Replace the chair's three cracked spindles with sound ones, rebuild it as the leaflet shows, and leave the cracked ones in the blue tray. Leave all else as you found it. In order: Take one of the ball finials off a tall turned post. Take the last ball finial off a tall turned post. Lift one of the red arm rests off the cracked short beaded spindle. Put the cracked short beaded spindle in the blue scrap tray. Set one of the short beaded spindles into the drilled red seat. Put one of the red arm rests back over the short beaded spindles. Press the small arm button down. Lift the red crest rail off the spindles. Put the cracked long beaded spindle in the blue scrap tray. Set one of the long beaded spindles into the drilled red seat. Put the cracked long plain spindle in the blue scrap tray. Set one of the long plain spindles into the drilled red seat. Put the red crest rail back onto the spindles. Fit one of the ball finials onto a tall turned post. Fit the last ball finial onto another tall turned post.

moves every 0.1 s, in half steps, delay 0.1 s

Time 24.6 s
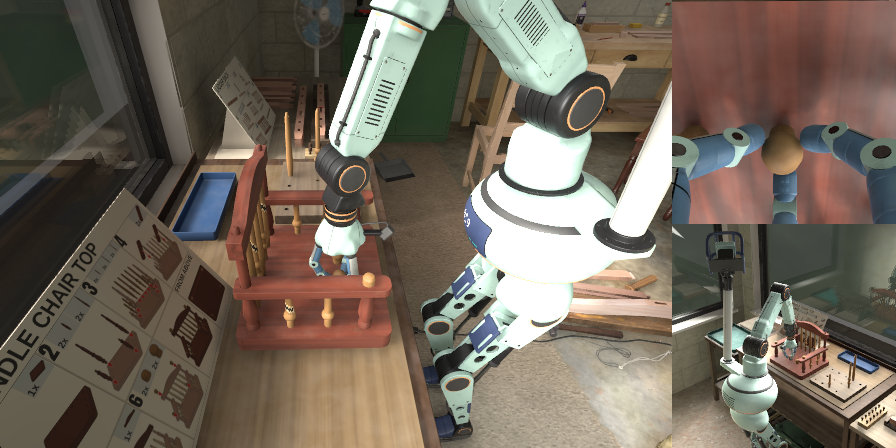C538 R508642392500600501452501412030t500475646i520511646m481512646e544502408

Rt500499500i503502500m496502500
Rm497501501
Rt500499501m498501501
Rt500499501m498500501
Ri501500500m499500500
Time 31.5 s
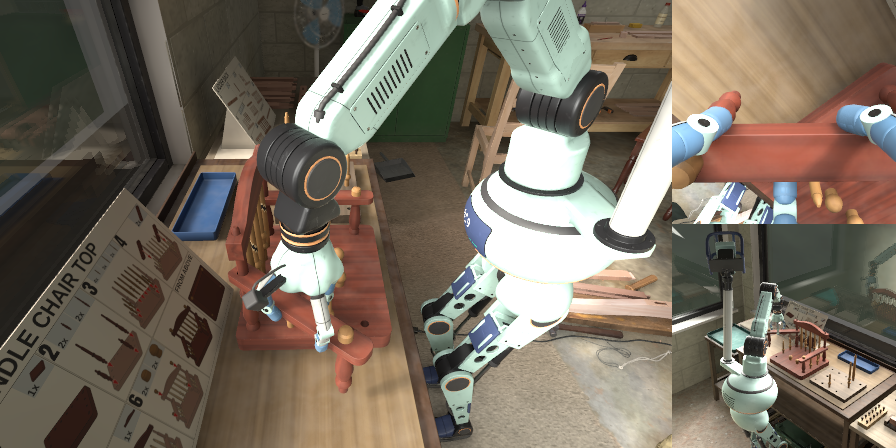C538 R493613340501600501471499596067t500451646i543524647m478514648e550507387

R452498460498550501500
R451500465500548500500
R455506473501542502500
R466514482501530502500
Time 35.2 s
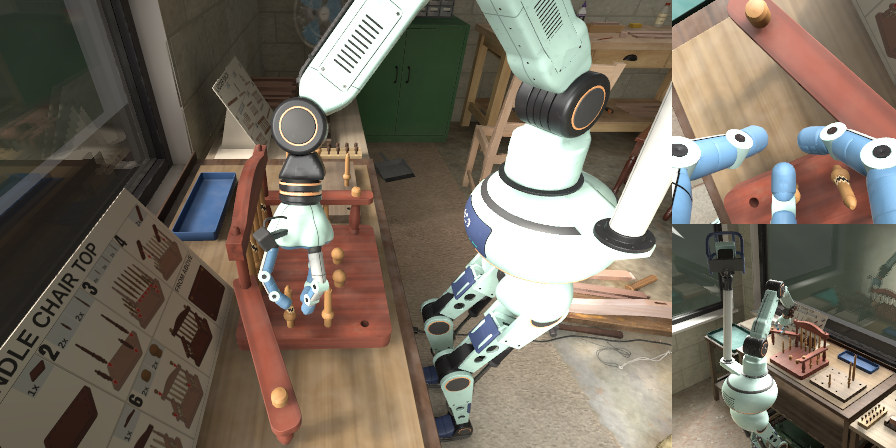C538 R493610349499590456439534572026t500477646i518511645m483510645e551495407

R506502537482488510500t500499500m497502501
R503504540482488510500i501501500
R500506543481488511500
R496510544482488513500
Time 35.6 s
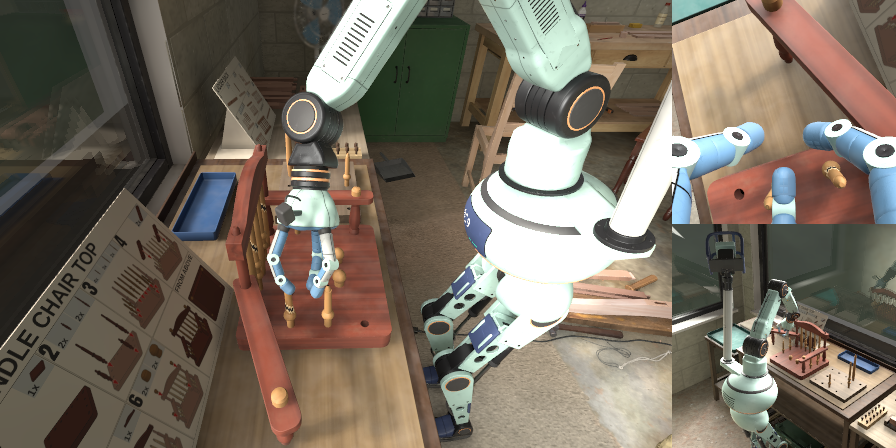C538 R494611356496583445431538562033t500475647i521512647m479512647e550494412

R493512543482486516500
R491512542479486518500
R489514542479484521500
R490516543478482524500
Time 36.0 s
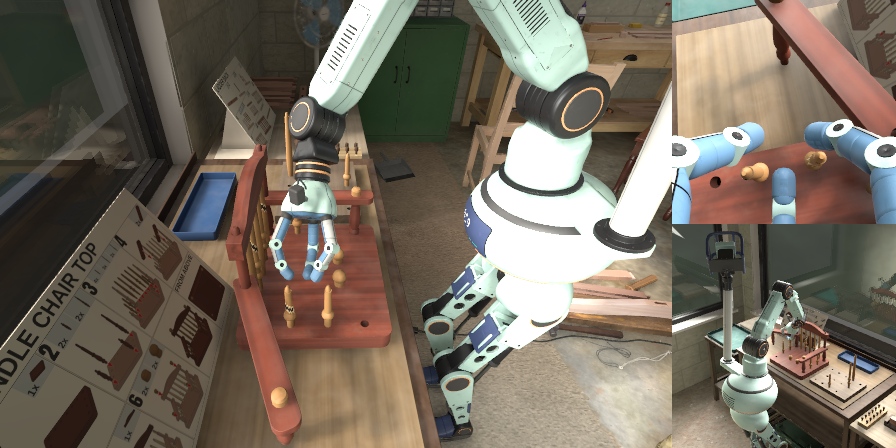C538 R492613366493572431420537547034t500475646i522513647m478512647e545497421

R488518545477482528500
R488518545477484531500
R487518543476486534500
R486520542476488539500
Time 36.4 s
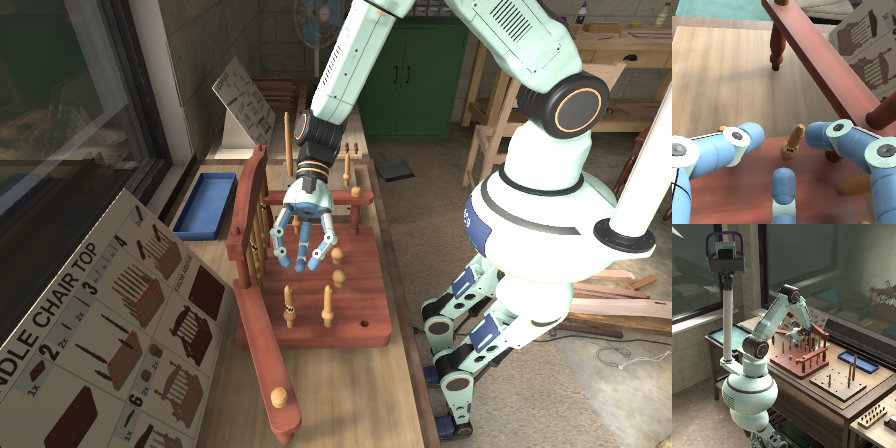C538 R490616376488557419408525531034t500475646i522513647m478512647e537505429

R483524539477490541500
R483530517482494534500
R485536492488498523500
R488536471495500512500
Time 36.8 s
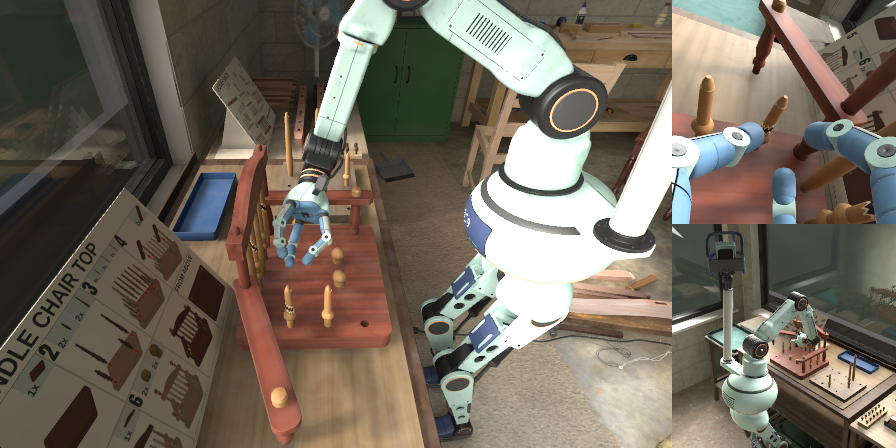C538 R486621381480539410403504523034t500475646i522513647m478512647e530517434

R491532465
R494520478
R499508493500500500500
hold
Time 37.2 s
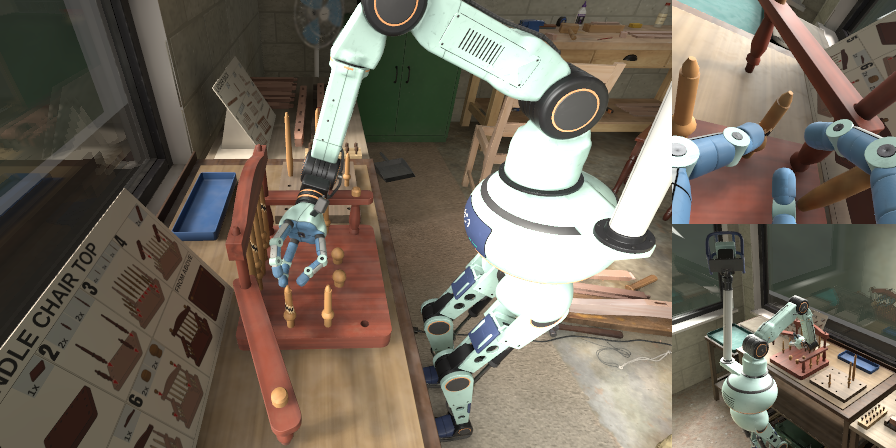C538 R484627375479538410403501523034t500475646i522513647m478512647e527521431

hold
Rt500491500i493496500m507496500
Ri494496501m506496501
Ri494496501m506496501
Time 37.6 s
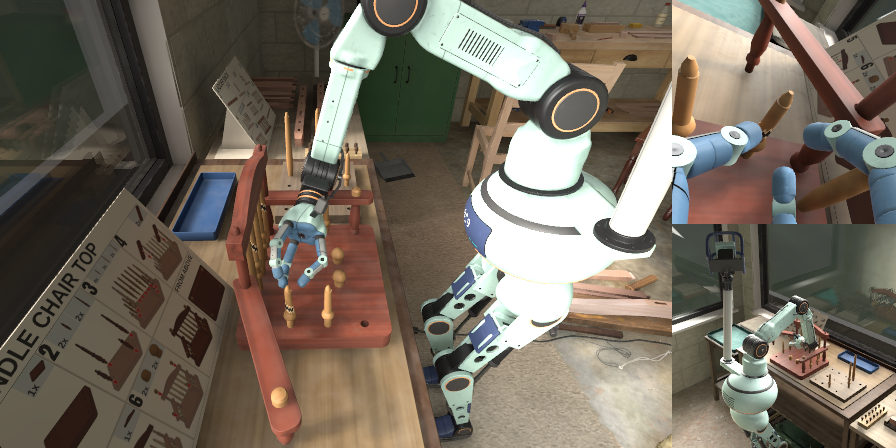C538 R484627375479537410403501523033t500471647i519511647m481511647e527522431

Ri493496499m508496499
hold
Ri495497499
hold
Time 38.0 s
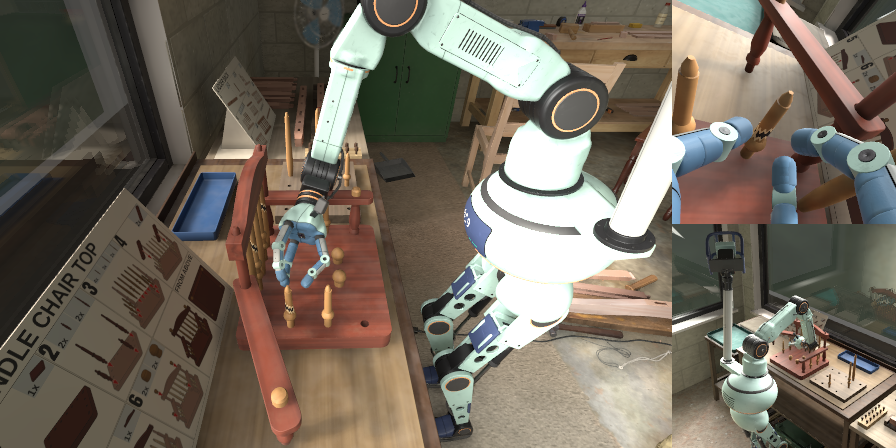C538 R484627375479538410403501523024t500466646i511507646m489507647e527522431

hold
hold
R497504487
R493510474
R491514468
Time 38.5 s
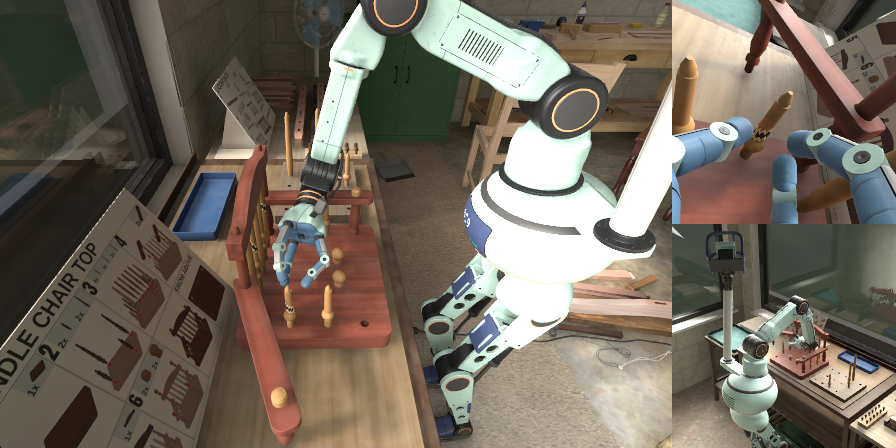C538 R484627373479537410403501523022t500466646i510506646m490506646e527523429

R494514471
R497510476
R503506482
R502504490
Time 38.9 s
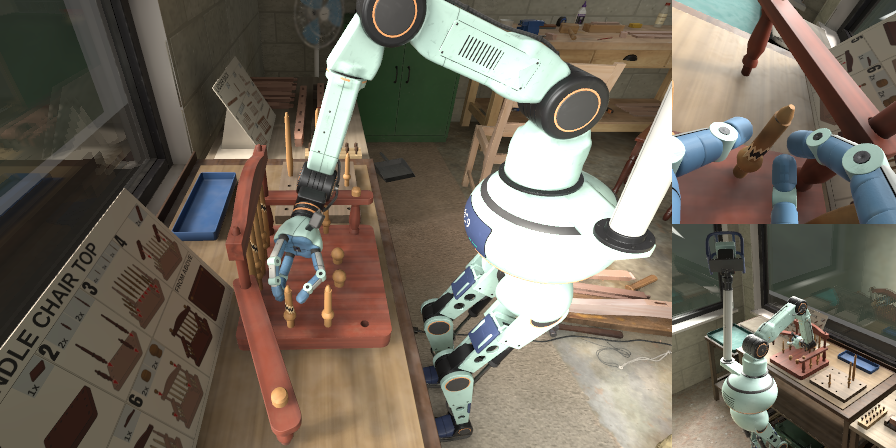C538 R482630368479538410403501523022t500466646i510506646m490506646e526525426

R500502497
R500500500
hold
Rt500505500i496498500m504497500
hold
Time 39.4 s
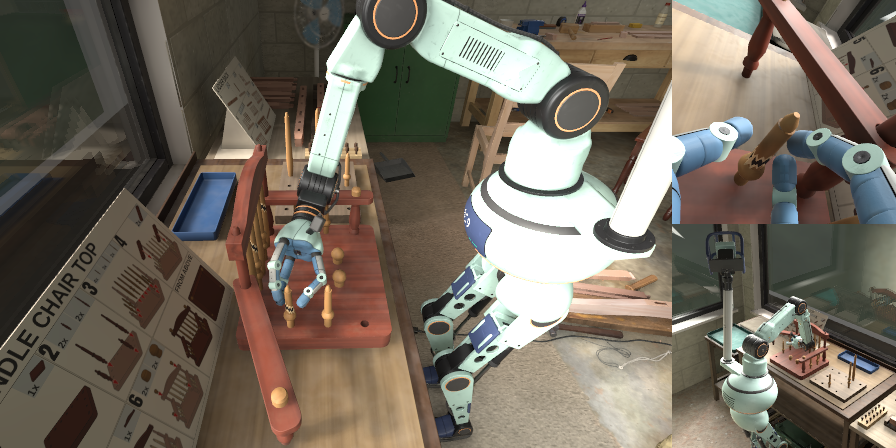C538 R483630367479538410403501523022t500467646i510506646m490506646e526525425

Rt500505500i496498500
Rt500505500i496498500m504497500
Rt500505500m504498500
Rt500505500
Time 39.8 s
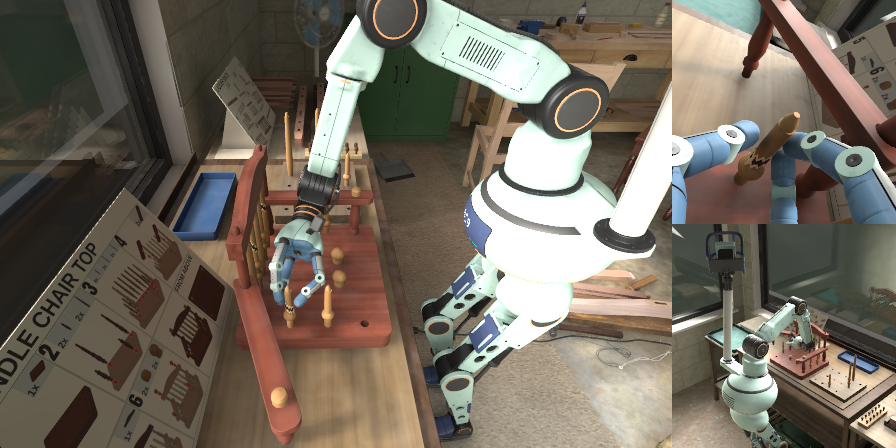C538 R483630367479538410403501523012t500473646i507503647m493503647e526525425

Rt500505500i497499499
Rt500501500
Rt500508496i486493491m514493491
Rt500517492i476487482m524487482
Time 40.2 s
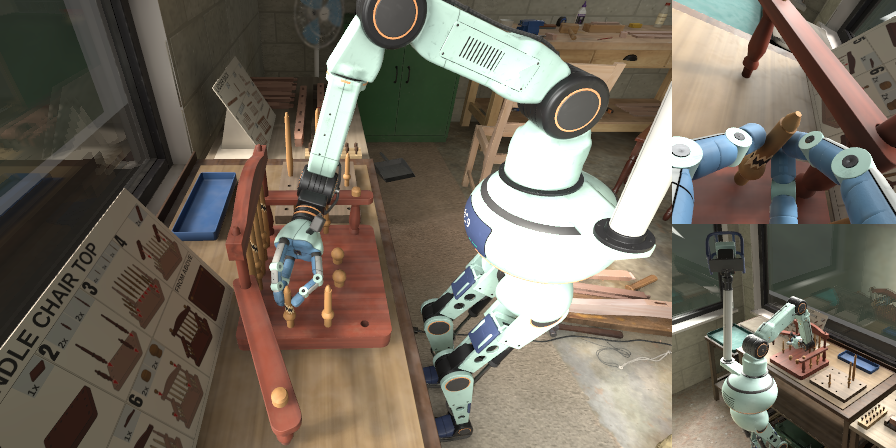C538 R483630367479538410403501523009t500476647i507503648m494503648e526525425

Rt500523488i470483474m531483473
Rt500521489m530484474
hold
hold
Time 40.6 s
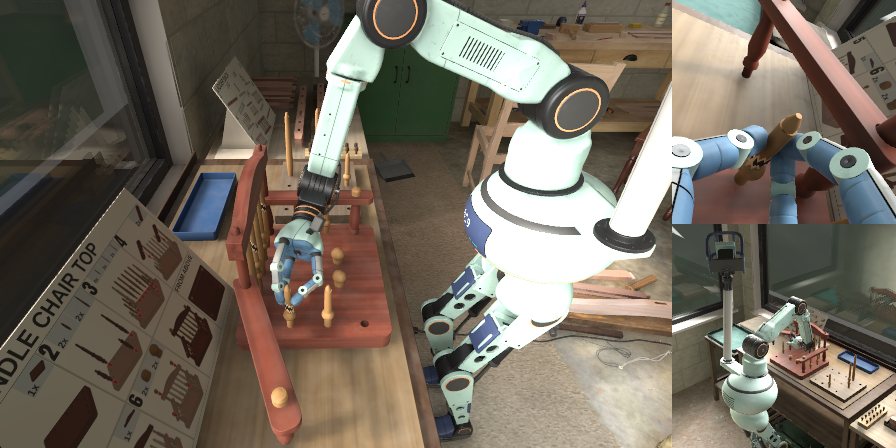C538 R483630367479538410403501523005t500479645i505501647m495502647e526525425

R500474500
R500448503
R502432517504500499500
R503430534510502499500
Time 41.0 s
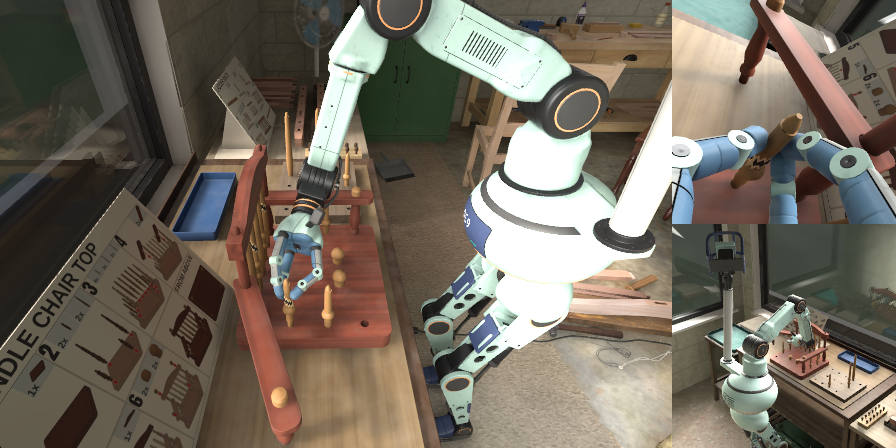C538 R483623368479538410403501523005t500479645i505502647m495502647e530517427

R506428559516504500500
R509432577521506497500
R509438590523506496500
R506442595524506497500
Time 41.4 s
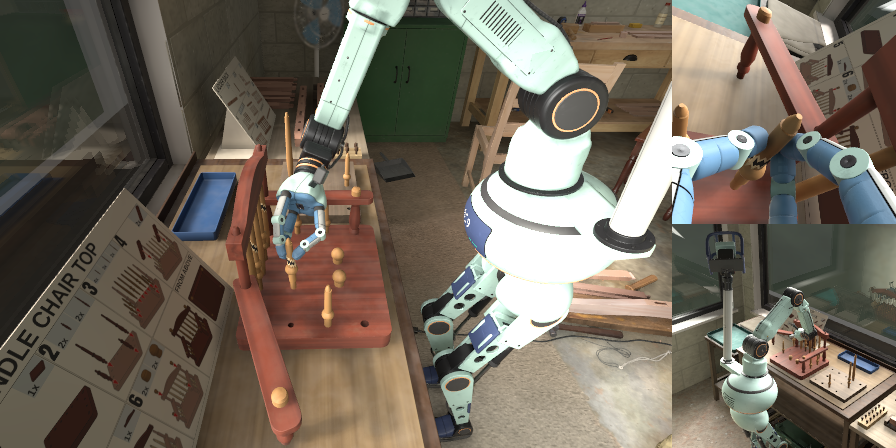C538 R484608382476550417404498527005t500479645i505502647m495502647e543499433

R502448597526506499500
R497450598525504502500
R493452596527504503500
R487452598527504503500
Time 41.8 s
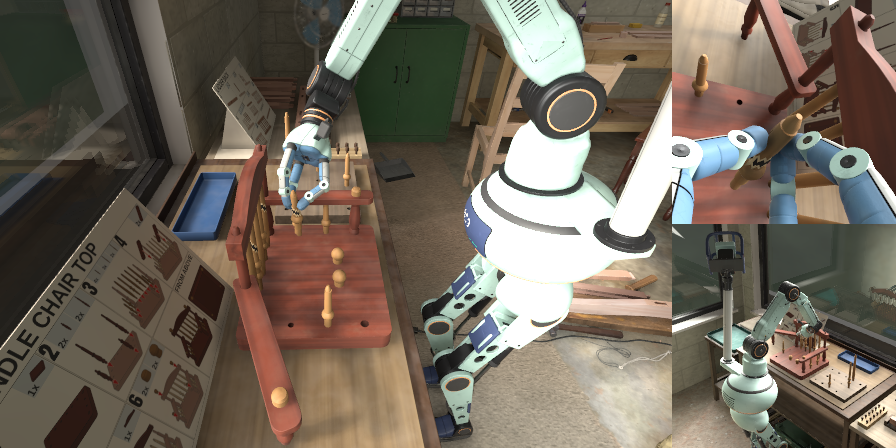C538 R485597403472564428405493530005t500479645i505502647m495502647e556487439

R483458597527502503500
R476460600527502503500
R470464600528502502500
R465470600530502503500
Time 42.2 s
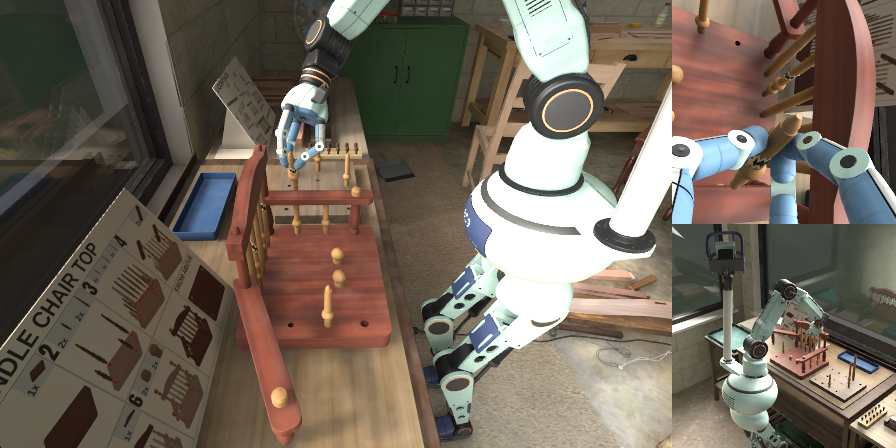C538 R481588425469576443406484530005t500479645i505502647m495502647e563483442

R455482595530500503500
R444492594531498502500
R432510580530496501500
R421526571530494501500
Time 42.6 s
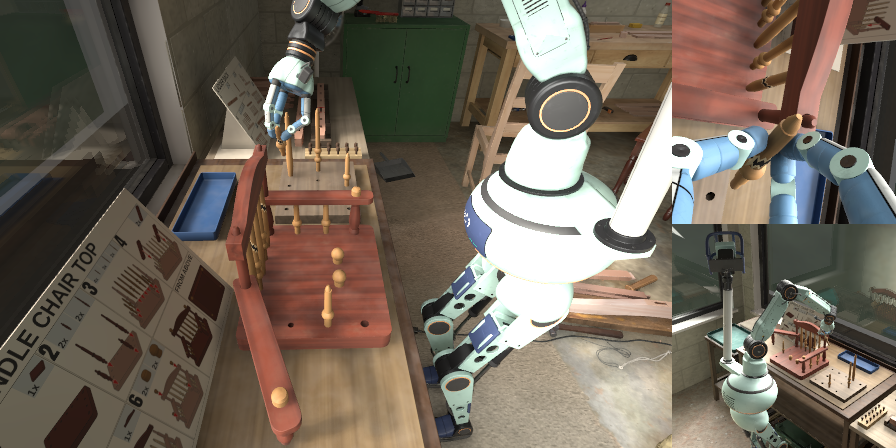C538 R470585446468586460406476525005t500479645i505502647m495502647e558487446

R414542556528494502500
R412554545527492503500
R414560535527492503500
R414564529527492503500
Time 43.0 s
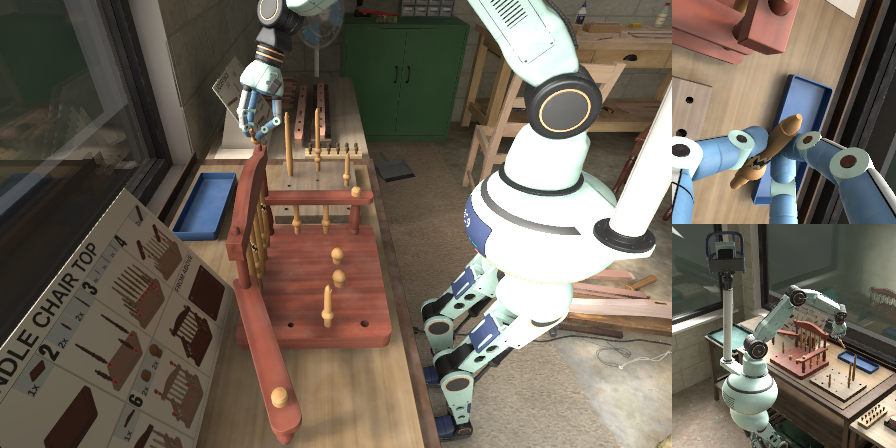C538 R452594459469592476405472514005t500479645i505502647m495502647e544500449

R413568525527492503500
R413570522528492505500
R412570521529494506500
R415570518530496511500
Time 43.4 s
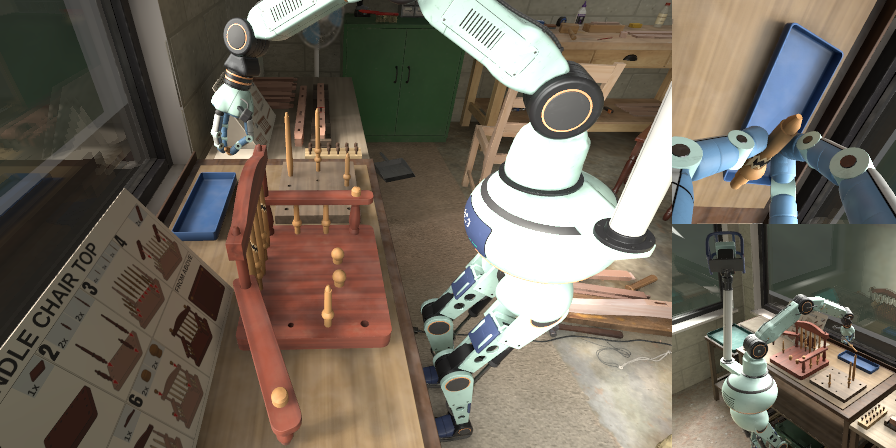C538 R434609465469595493405469502005t500479645i505502647m495502647e530520449

R415572515532496512500
R418574513530496513500
R429580506527496513500
R445586500525498513500
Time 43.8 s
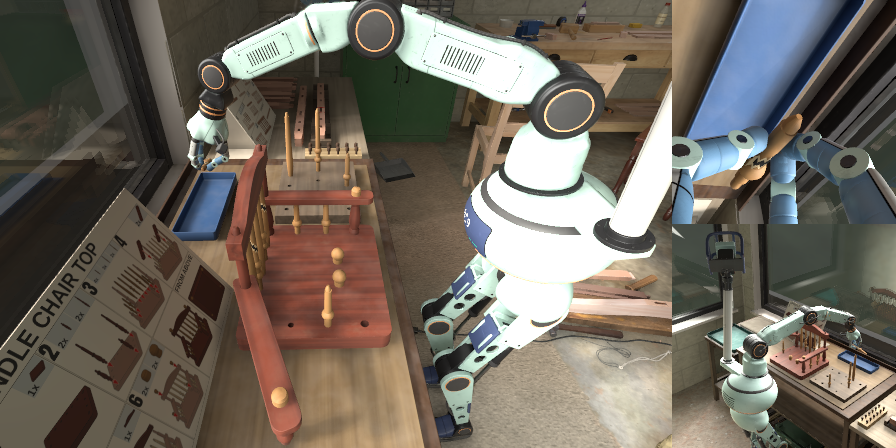C538 R416624470462592512408462491005t500479645i505502647m495502647e521544446

R467580499
R489564499504498505500
R500540500
R502514499501500502500
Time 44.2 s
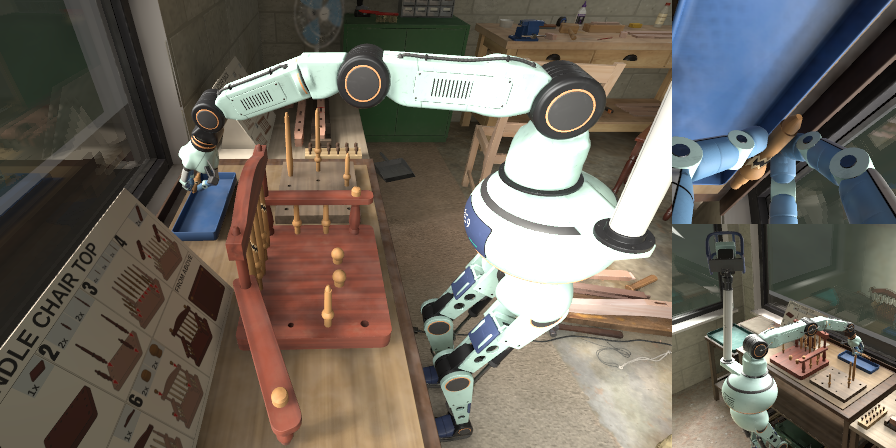C538 R410638470457588519410459487005t500479645i505502647m495502647e519558445

hold
hold
R500518500
R499534498
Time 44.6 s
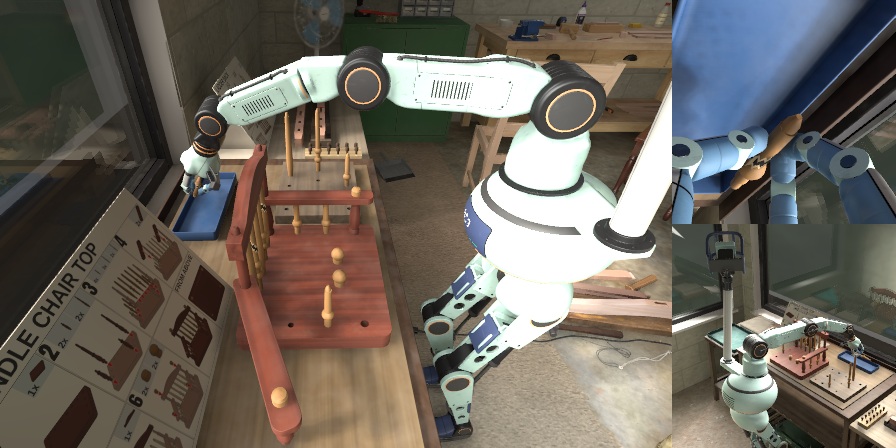C538 R410639470457588520410459487005t500479645i505502647m495502647e519558445

R499538498
R499532498
R500530500
R500524500
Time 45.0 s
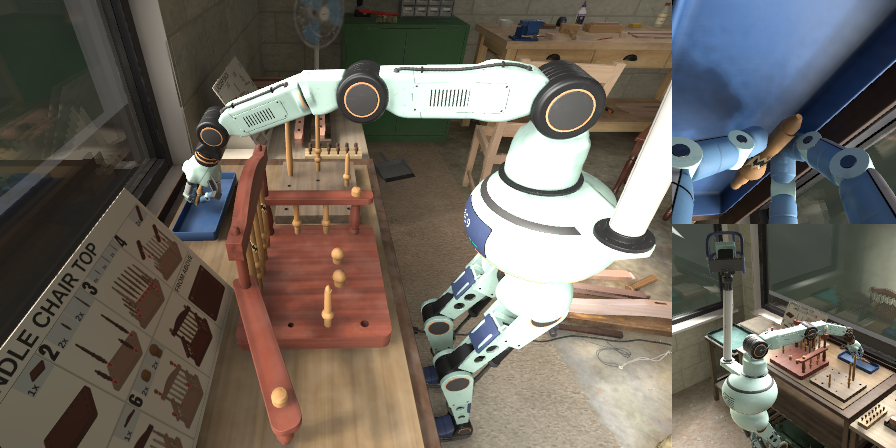C538 R410647470457588520410459487005t500479645i505502647m495502647e519567445

R500514500
hold
hold
Rt500516493i477488482m523487482
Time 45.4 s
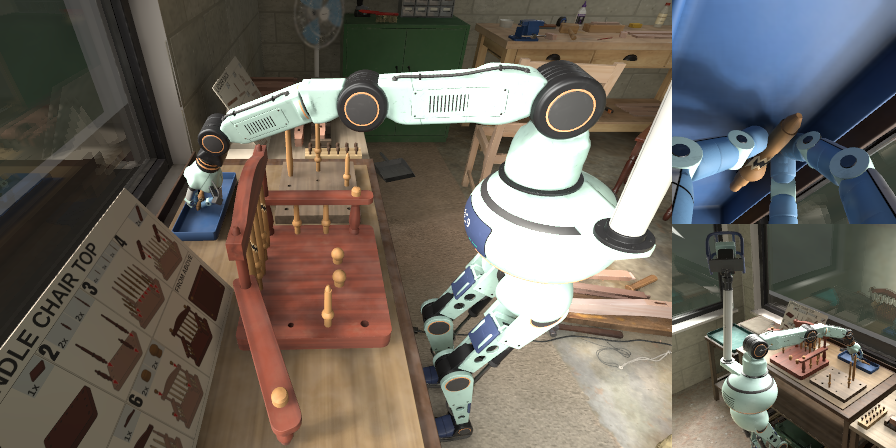C538 R410649470457588520410459487005t500479645i505502647m495502647e519569445

Rt500505498i491495495m508495495
Rt500499500i501500500m499500500
Rt500497500i503501500m497502500
Rt500496500i504502500m496502500
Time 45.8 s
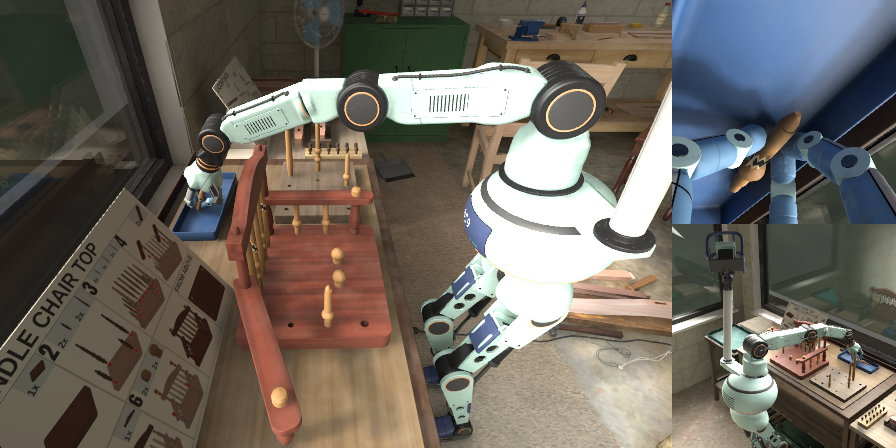C538 R410649470457588520410459487010t500476646i507503647m493503647e519569445

Rt500490500i514509499m486509499
Rt500490501
Rt500496501
hold
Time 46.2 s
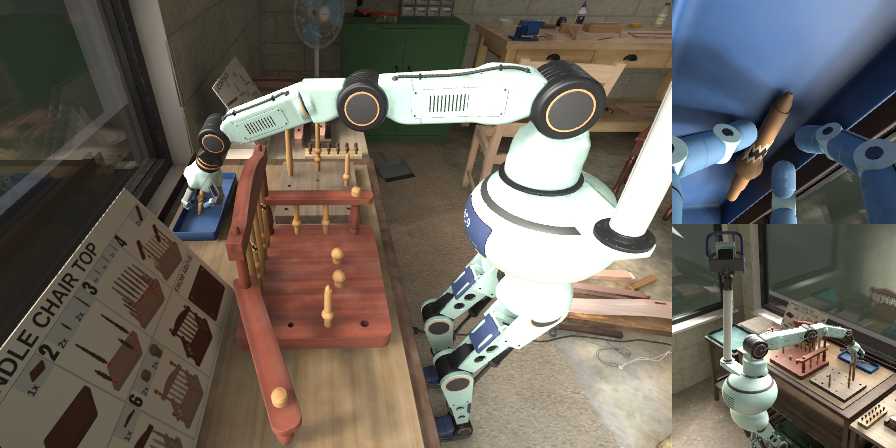C538 R410649470457588520410459487033t500469646i519510646m481511646e519569445

Rt500499501
R500504500t500498501i500501500
hold
hold
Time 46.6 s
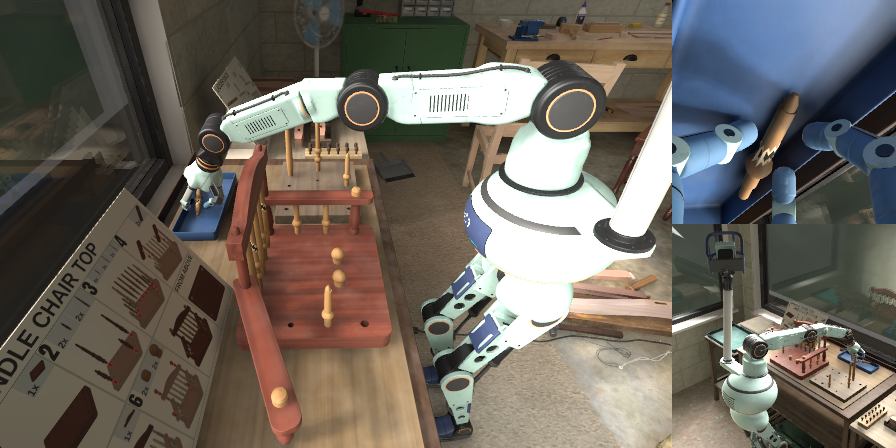C538 R410649470457588520410459487036t500470646i521512646m479512647e519569445

Rt500497501
hold
hold
Rt500496501
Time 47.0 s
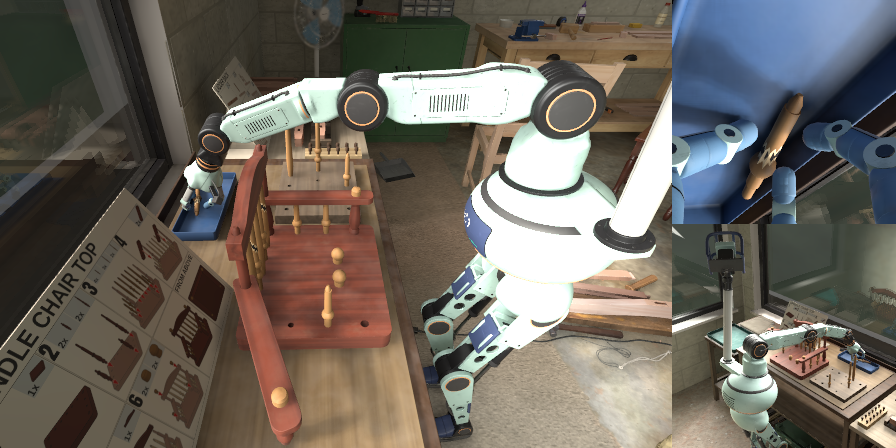C538 R410649470457588520410459487036t500470646i521512646m479512647e519569445

Rt500496502
hold
hold
Rt500496501
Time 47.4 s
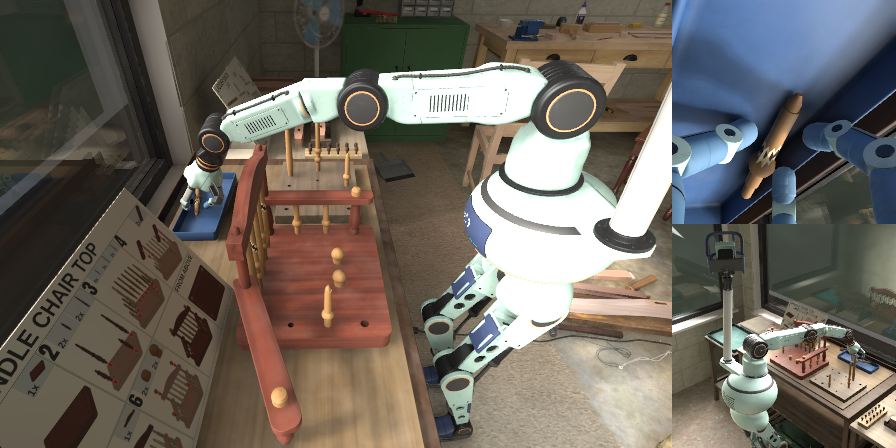C538 R410649470457588520410459487036t500470647i521512646m479512647e519568445

R498490501t500503500i502501500m498501500
R498466501
R504442502500498500500t500505500
R517428504502496496500
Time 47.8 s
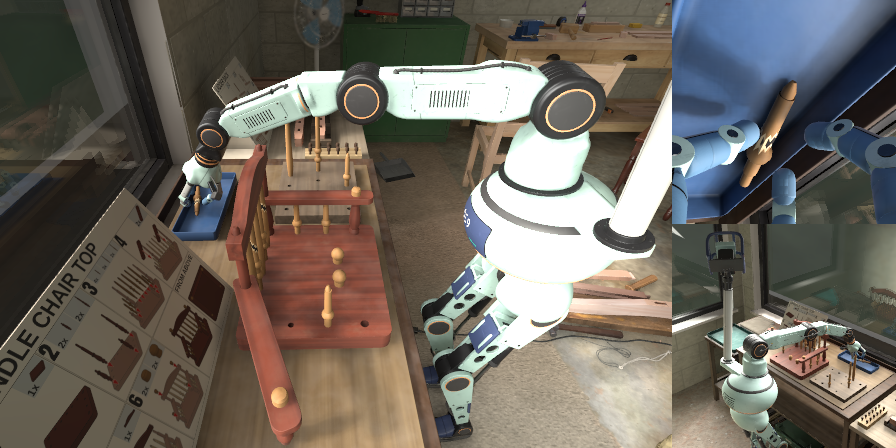C538 R410642470457588519410459486036t500473647i522513647m478513647e519560445

R540436513501488489500t500501500
R569452522501480480500
R592466526502476477500
R599470525502474477500
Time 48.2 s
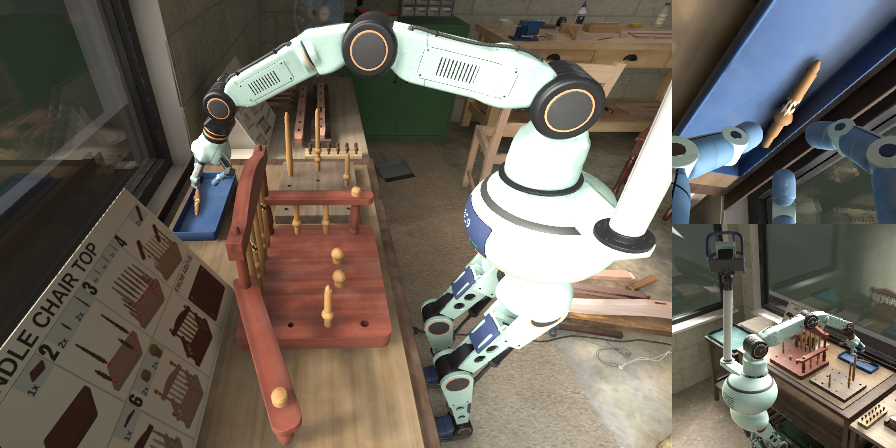C538 R424631474465592516408470474036t500474647i523513647m477513647e523536448

R598472524503474479500
R599472523501474480500
R599472523501476483500
R600470524501474483500
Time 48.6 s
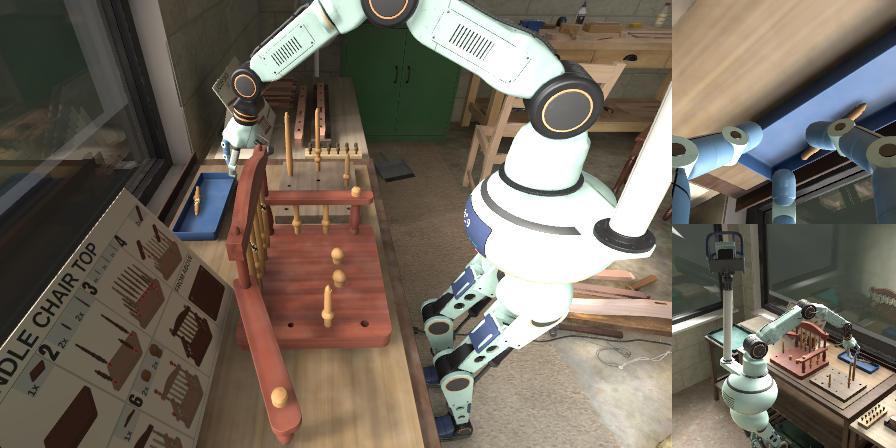C538 R446625479474596511412482456036t500474647i523513647m477513647e532517451

R599472523501474483500
R600472524501476483500
R599474523500476484500
R601476521498476486500
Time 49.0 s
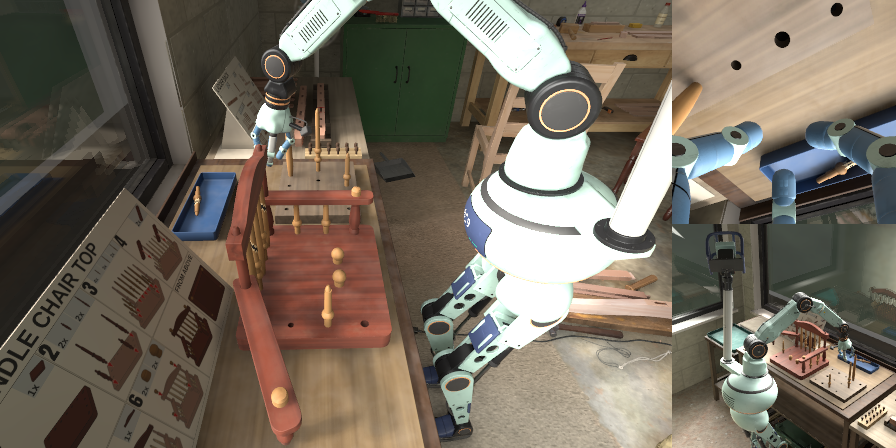C538 R468619483483598508421491440036t500474647i523513647m477513647e542503453

R601478521498476486500
R602476523498474486500
R600474524498474486500
R599474523498474486500
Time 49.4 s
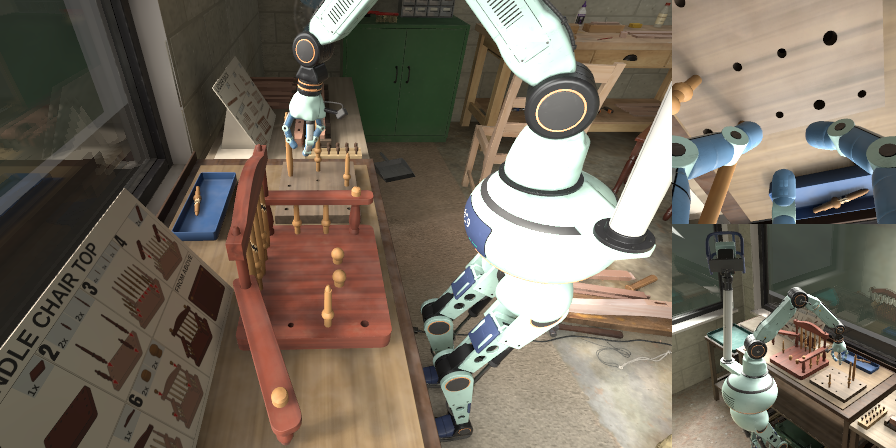C538 R491613488490599504433496426036t500474647i523513647m477513647e553493455

R599472523498474486500
R598470521497474487500
R588486519496476490500
R567516516498480491500
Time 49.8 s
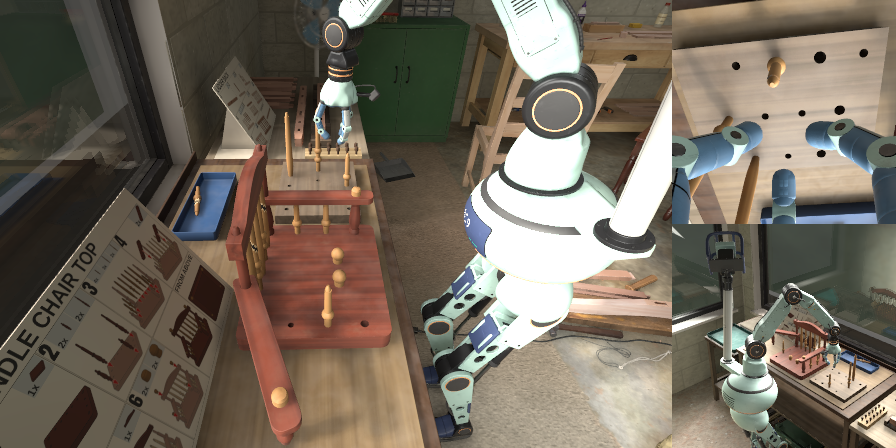C538 R512608492498600501448499415036t500474647i523513647m477513647e564485455

R539540511499488493500
R517550504
R503540500
R500520500
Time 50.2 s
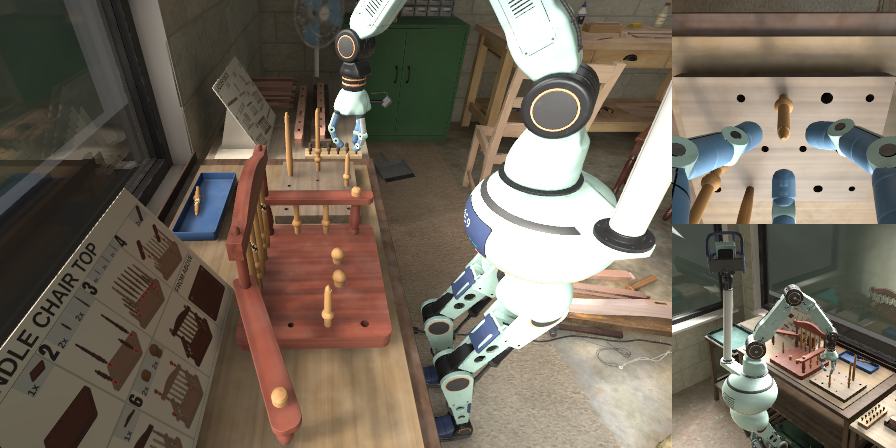C538 R517617493501600500453500412036t500474647i523513647m477513647e561488459

hold
hold
hold
R494522500t500506500i496498500m504498500
R489544499
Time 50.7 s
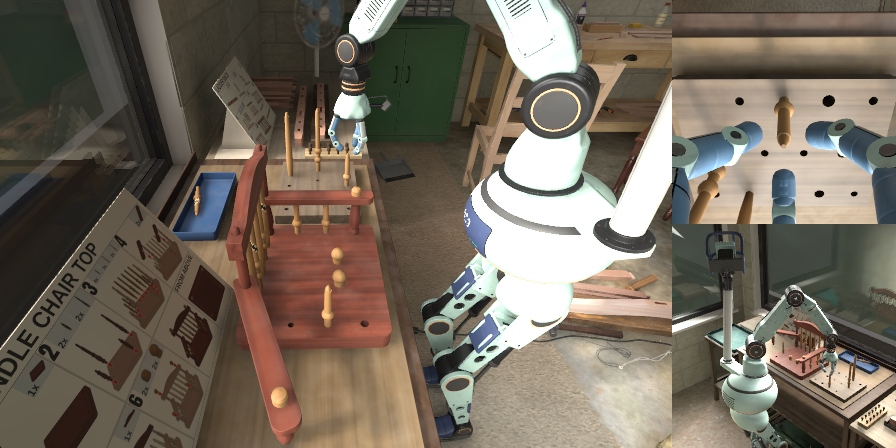C538 R517618493501600500452500412036t500474647i523513647m477513647e560489460

R489552499t500506500i496498500m504498500
R494544500t500506500i496497500m504498500
R500528500t500506500i496497500m504498500
Rt500506500i496497500m504497500
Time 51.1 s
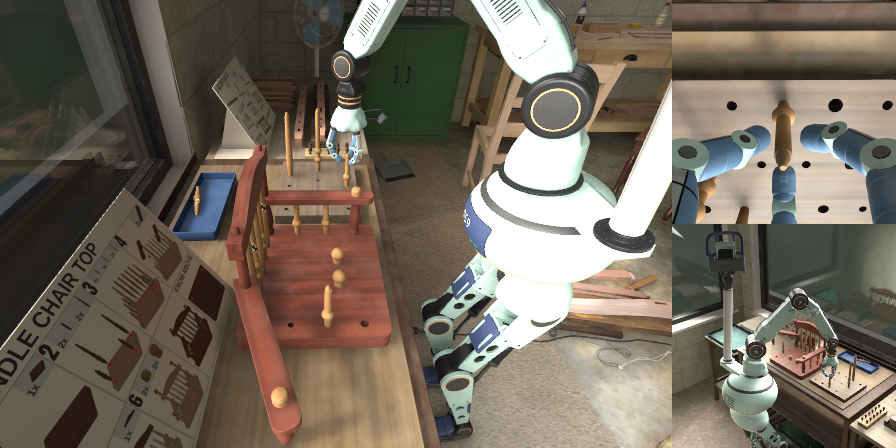C538 R515628493501600500452500412023t500482647i518510647m482510647e554495463

Rt500506500i495498500m504497500
Rt500506500i495498500m504497500
Rt500506500i495498500m505498500
Rt500506500i495497500m505498500
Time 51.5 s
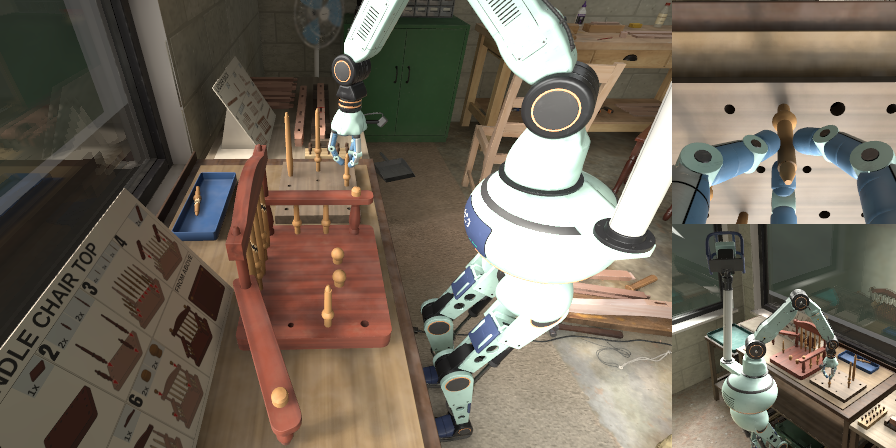C538 R515628493501600500452500412012t500489647i513508647m486508647e554495463

Rt500502499i498498499m502499499
Rt500505497i494496496m506496496
R500498500t500507495i489494493m511493493
R500476500t500509495i488494493m512493493
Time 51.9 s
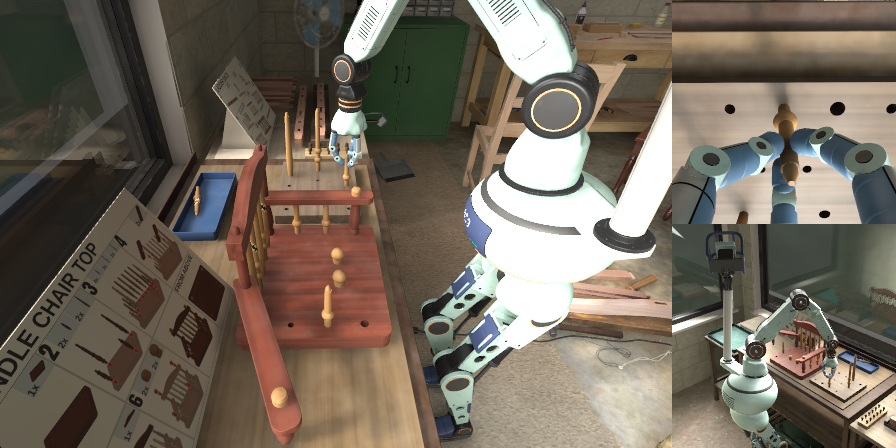C538 R515628493501600500452500412009t500491647i512507647m488507647e555495462

R500450497
R497434484500502500500m511494494
R493428464500506497500
R487432440500512497500
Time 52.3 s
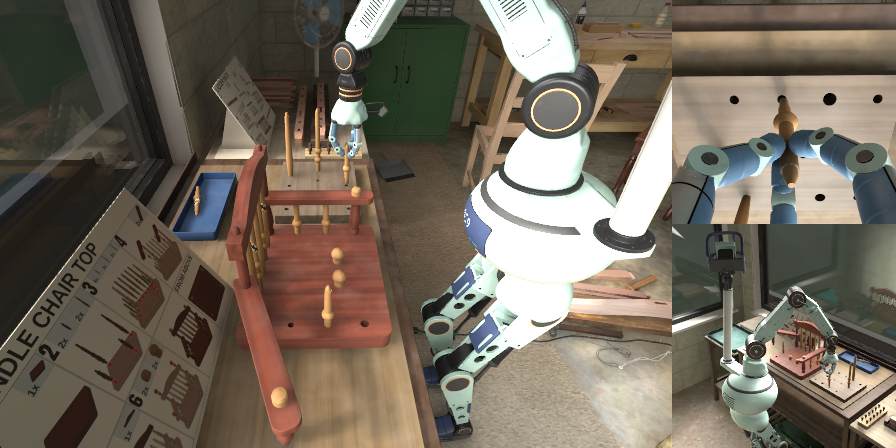C538 R515617490501600500451501413007t500492646i511507646m488507646e561487456

R483436419500516497500
R482440409500518497500
R481444408500516497500
R480444406499514498500
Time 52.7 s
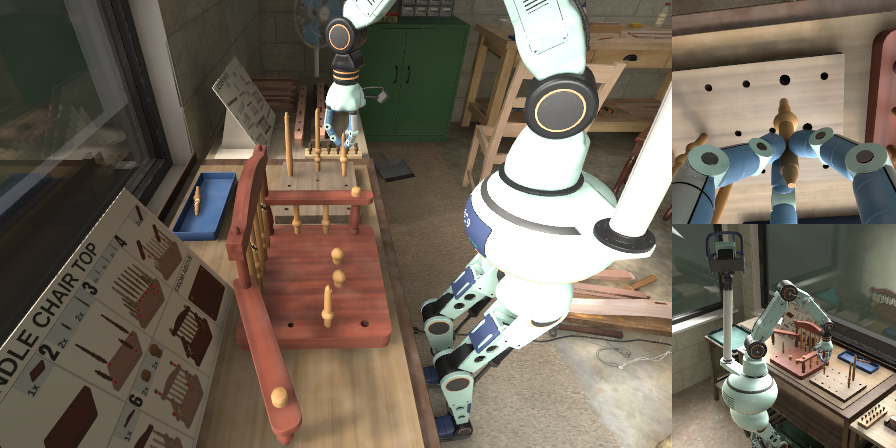C538 R511603473503600502441503419007t500492646i511507646m488507646e568480444

R480446406500514500500
R480450404500514500500
R480458401500512500500
R480468398497512500500
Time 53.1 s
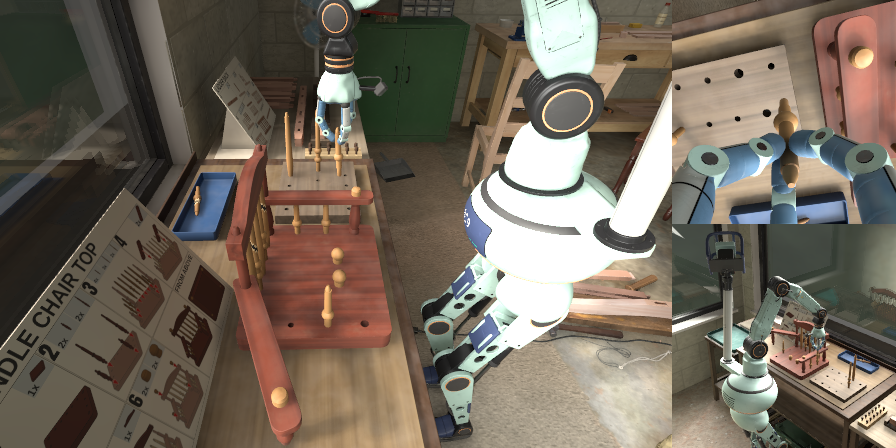C538 R508593455503600503434504425007t500492646i511507646m488507646e572477437

R482480394497514500500
R485496394497512500500
R486508393497512500500
R486520393497512500500
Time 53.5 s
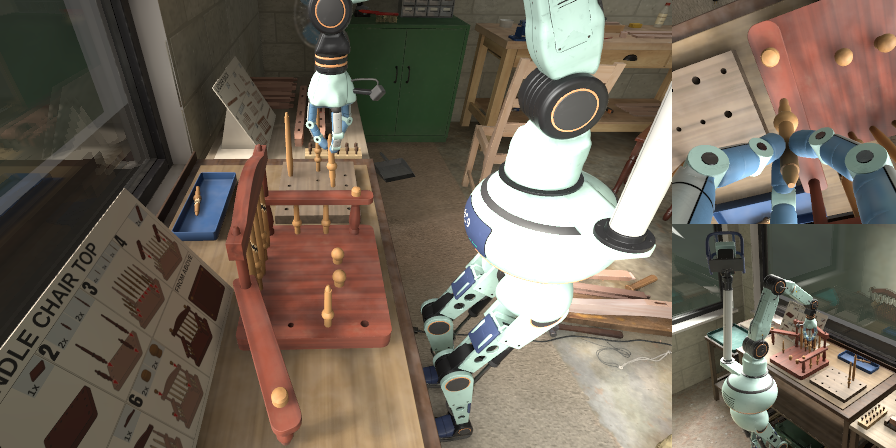C538 R503589429503600502426504433007t500492646i511507646m488507646e572477429

R486528393496512498500
R486534396496514498500
R486538396499514498500
R482538397499514498500
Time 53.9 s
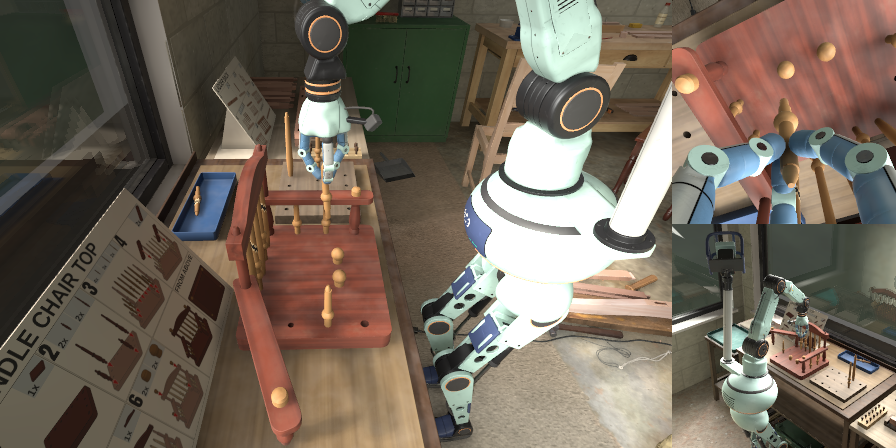C538 R500595406504600502420504440007t500492646i511507646m488507646e565482421

R476538396497516500500
R469534400497518503500
R462530401498518504500
R456528403498518504500
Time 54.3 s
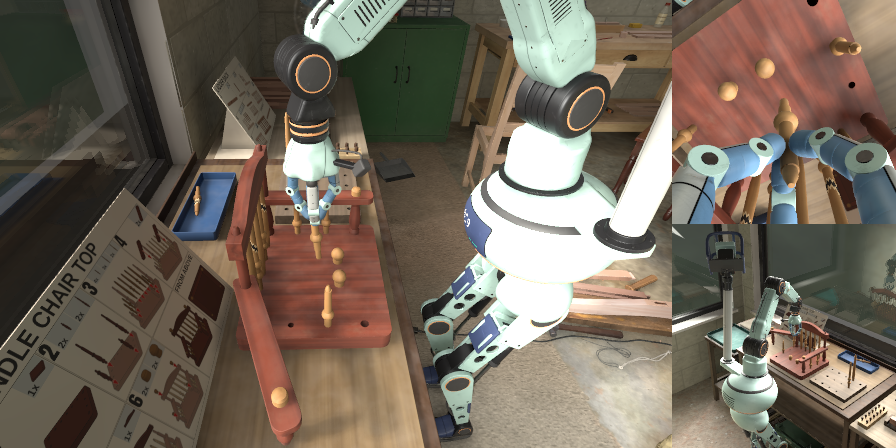C538 R494602384504600501413504451007t500492646i511507646m488507646e555490410

R453532409500518506500
R459542432500516506500
R473550460498510504500
R486552483
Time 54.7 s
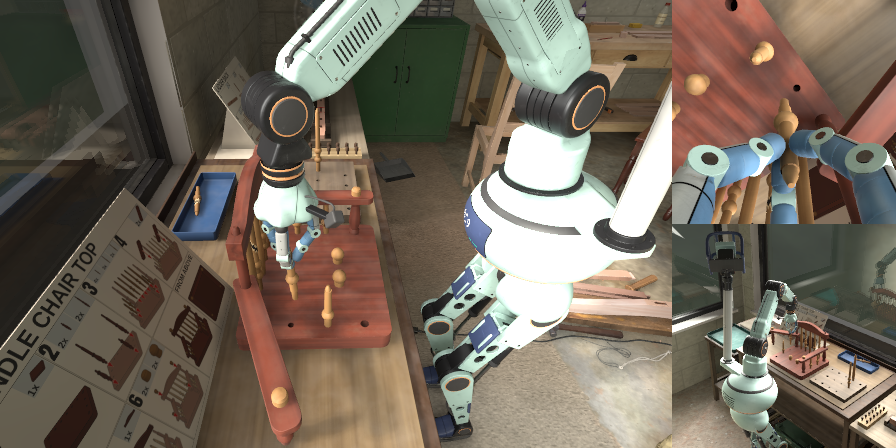C538 R485610367501600502407502462007t500492646i511507646m488507646e548501401

R495548497
R498528501
R500510500
Rt500507496i488495494m512494494
